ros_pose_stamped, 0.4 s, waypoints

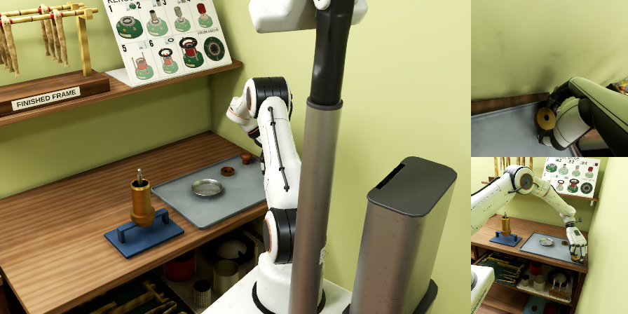R 444 -535 32, -2 0 -100, -85 -53 2, 57, tips 22 28 177, 34 106 178, 9 106 178, -14 57 94, -31 55 84. Base. Camera -371 759 923, 54 -69 -47, -78 -62 2
pose: {position: {x: 0.4442, y: -0.5350, z: 0.0316}, orientation: {x: 0.873, y: -0.487, z: -0.010, w: 0.008}}
gripper: {position: 0.0569}
thumb: {thumb_x: 0.0215, thumb_y: 0.0275, thumb_z: 0.1770}
index: {index_x: 0.0338, index_y: 0.1059, index_z: 0.1781}
middle: {middle_x: 0.0087, middle_y: 0.1056, middle_z: 0.1783}
ring: {ring_x: -0.0138, ring_y: 0.0570, ring_z: 0.0936}
little: {little_x: -0.0307, little_y: 0.0553, little_z: 0.0842}
base: {forward: 0.0000, left: 0.0000, turn_left: 0.000}

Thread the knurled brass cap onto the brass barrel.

pose: {position: {x: 0.4448, y: -0.5343, z: 0.0300}, orientation: {x: 0.874, y: -0.487, z: -0.009, w: 0.008}}
gripper: {position: 0.0378}
thumb: {thumb_x: 0.0224, thumb_y: 0.0479, thumb_z: 0.1732}
index: {index_x: 0.0328, index_y: 0.0980, index_z: 0.1765}
middle: {middle_x: 0.0087, middle_y: 0.0978, middle_z: 0.1758}
ring: {ring_x: -0.0138, ring_y: 0.0570, ring_z: 0.0896}
little: {little_x: -0.0297, little_y: 0.0563, little_z: 0.0807}
